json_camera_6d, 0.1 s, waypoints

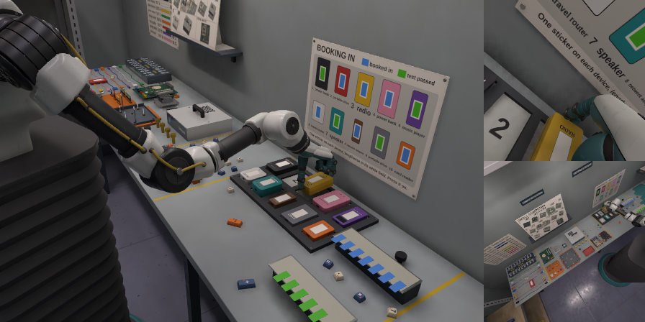R 207 51 1108, 12 90 42, 86 -31 41, 83, tips 15 -2 125, 24 96 127, 6 95 126, -10 43 56, -22 42 51. Base. Camera 634, 1 -87 -49
{"arm": {"position": [0.207, 0.051, 1.108], "rotation": [-0.493, -0.312, 0.812, 0.861, -0.306, 0.405], "gripper": 0.083, "thumb": [0.015, -0.002, 0.125], "index": [0.024, 0.096, 0.127], "middle": [0.006, 0.095, 0.126], "ring": [-0.010, 0.043, 0.056], "little": [-0.022, 0.042, 0.051]}, "base": [0.000, 0.000, 0.000]}

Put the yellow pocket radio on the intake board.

{"arm": {"position": [0.205, 0.060, 1.113], "rotation": [-0.493, -0.313, 0.812, 0.861, -0.306, 0.405], "gripper": 0.068, "thumb": [0.016, 0.028, 0.127], "index": [0.023, 0.084, 0.129], "middle": [0.006, 0.075, 0.124], "ring": [-0.010, 0.043, 0.056], "little": [-0.021, 0.042, 0.051]}, "base": [0.000, 0.000, 0.000]}
